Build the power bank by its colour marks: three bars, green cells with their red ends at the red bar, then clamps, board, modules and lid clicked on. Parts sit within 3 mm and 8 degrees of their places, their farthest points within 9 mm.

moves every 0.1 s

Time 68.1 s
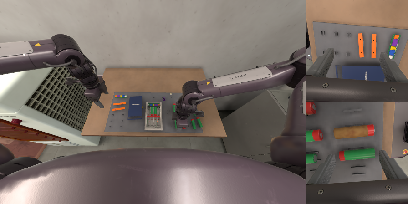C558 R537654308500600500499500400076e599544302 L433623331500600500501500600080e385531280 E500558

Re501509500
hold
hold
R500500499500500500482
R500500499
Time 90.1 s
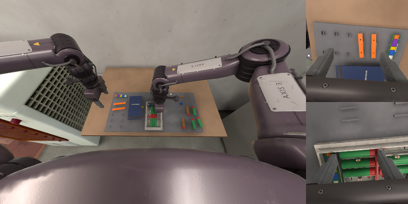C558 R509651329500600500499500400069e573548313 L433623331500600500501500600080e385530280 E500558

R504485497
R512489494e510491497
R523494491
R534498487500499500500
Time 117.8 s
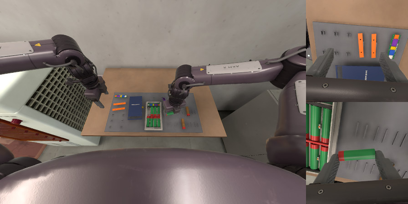C558 R525646322496600498592504538063e593547306 L433624331500600500501500600080e385530280 E500558

R459498509500455501500
R459498509500456501500
R460499508500456501500e452491512
R462500508499457501500
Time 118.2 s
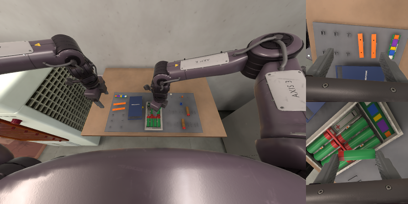C558 R506645326498600495546506588063e572544313 L433623331500600500501500600080e385530280 E500558

R468500507499463501500
R474500505500470501500
R485504503500482501500
R495507500500492500500
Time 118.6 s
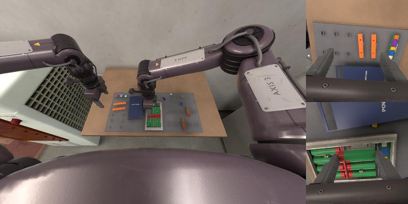C558 R494646329500600493503507600063e558542315 L434623331500600500501500600080e386530280 E500558

R500505499
hold
hold
R501500499
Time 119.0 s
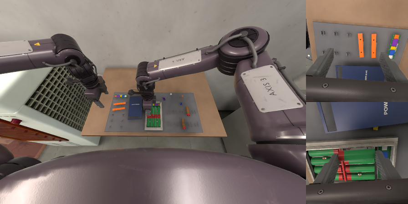C558 R494648329500600493501507600063e556543315 L434623331500600500501500600080e385530280 E500558

hold
R502503499
R502507499
R501506500
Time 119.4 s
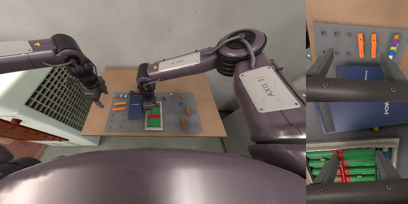C558 R494650329500600493501507600063e556544315 L434623331500600500501500600080e385530280 E500558

R501502500501500501500
R501502499504500500500
R501503498507500500500
R500504498
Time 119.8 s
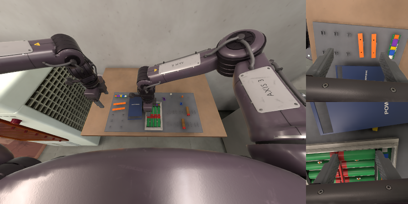C558 R494652329500600500501500600063e556544315 L434623331500600500501500600080e385530280 E500558

R500505499501500500510
R500503499500500500506
hold
hold
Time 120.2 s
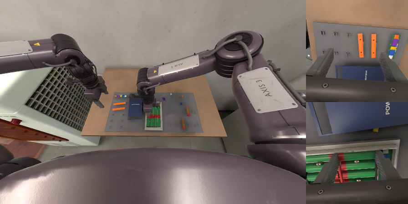C558 R494653329501600500500500600065e556545315 L433623331500600500501500600080e385530280 E500558

hold
R501500499
hold
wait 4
R503499498
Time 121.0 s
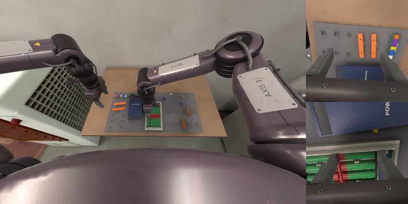C558 R494653329500600500501500600069e556545315 L434623331500600500501500600080e385530280 E500558

hold
hold
hold
R501497499 L505503500500497500460
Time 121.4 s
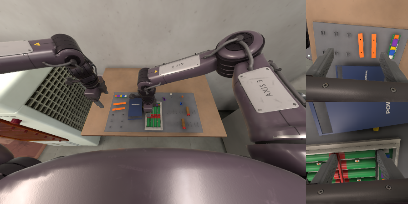C558 R494653329500600500501500600069e557545315 L434623331500600500501500600080e385530280 E500558

R501493499500500500511 L511508503500494500460
R501490499 L518515506500491501460
R502486499500501500500 L523521508500490501500
R507477500501506500500 L519526506500491500460
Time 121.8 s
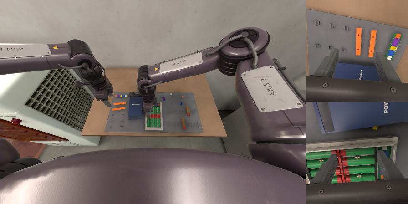C558 R495649329500600500501500600076e558543315 L440630333500600499489500599056e391532288 E500558

R512469499501513500500 L512527503501494499470
R521462498500525500500 L506528500
R530459498499535500500 L502528499e503520509
R536463499500540500500e536478488 L501526499e503520509
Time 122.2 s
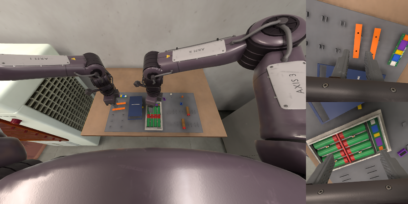C558 R503633329500600500537500593080e570536312 L443643335500600500484500599026e393539293 E500558

R538469499500543500500e534478486 L501523499
R538480499500543500500e531483485 L501516499
R537490499500542500500e529490486 L501509499
R537495499500543500500e530500487 L500503499
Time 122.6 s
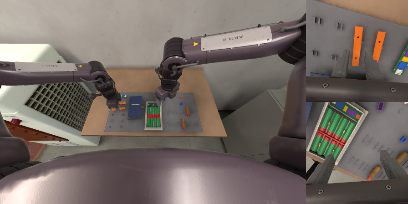C558 R519624329500600500586500551080e585528305 L443651335500600500484500599026e394543294 E500558

R538498499499544500500e529504487
R539500499499544500500e527499484
R538500499500544500500e526499483
R537500498500543499500
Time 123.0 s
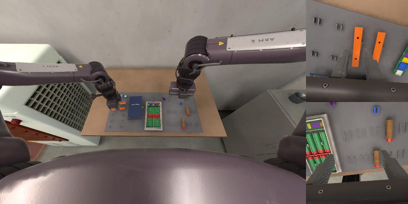C558 R536623329499600500599501485080e599528298 L443651335500600500484500599026e394543294 E500558

R536500498500543499500
R537500499500543500500
R538499500500543500500e519500480
R537499499500544500500e517497479
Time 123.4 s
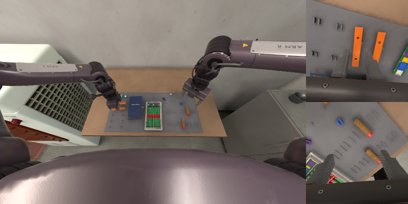C558 R552624329500600500568500427080e610531289 L443651335500600500484500599026e393543294 E500558

R536499499500544499500e519504480
R534499498500540499500e516508483
R529500498500534500500e513508485 L500500499
R521500499500525500500
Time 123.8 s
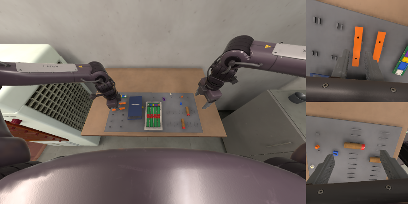C558 R567624329499600500514500401080e618534279 L443651335500600500484500599026e393543295 E500558

R513499499500515499500
R506499499500507499500
hold
hold
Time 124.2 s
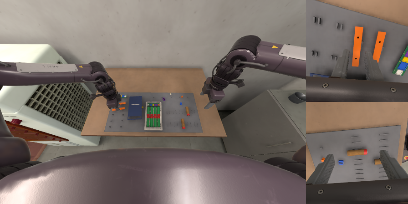C558 R571624329500600500499500400080e620535277 L443651335500600500484500599026e393543295 E500558

hold
hold
hold
R498499499
L499500499
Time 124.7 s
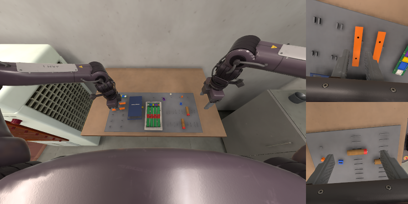C558 R571623329500600500499500400080e619535278 L443651335500600500484500599026e393543295 E500558

L498500499
hold
hold
hold
L500505498
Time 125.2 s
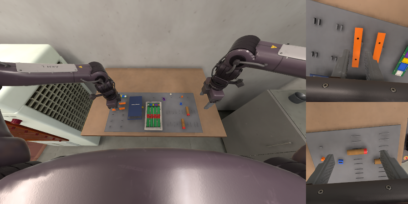C558 R571623329500600500499500400080e619535278 L443652335500600500484500599026e393543294 E500558

L499511498
L498512499
L499509499500501501500e502510503
hold
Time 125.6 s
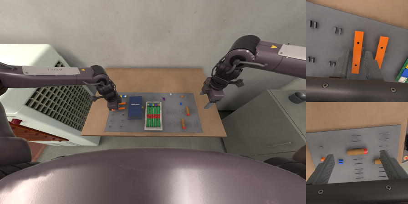C558 R571623329500600500499500400080e620535278 L442656335500600500484500599026e394546295 E500558

L500500498500500500500
L500499499
L500500499500500500483
hold
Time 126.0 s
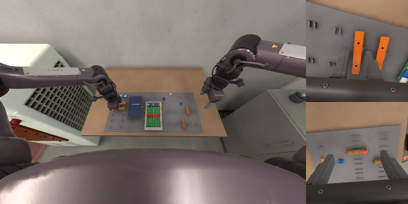C558 R571623329500600500499500400080e620535278 L442656335500600500484500599026e394547295 E500558

hold
L499499499
hold
hold
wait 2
